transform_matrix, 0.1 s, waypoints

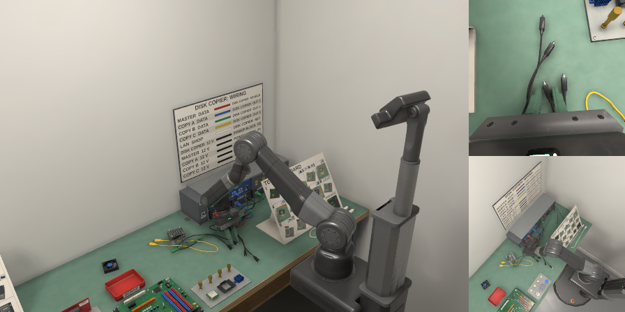R 518 114 16, -42 1 -91, 2 100 0, 21. Base. Camera -664 1061 1189, 69 -57 -44, -65 -76 -4
matrix: -0.909 0.019 -0.416 0.518 0.017 1.000 0.010 0.114 0.416 0.002 -0.910 0.016; gripper: 0.021
base: 0.000 0.000 0.000

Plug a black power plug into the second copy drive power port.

matrix: -0.906 0.020 -0.423 0.518 0.020 1.000 0.005 0.114 0.423 -0.004 -0.906 0.016; gripper: 0.000
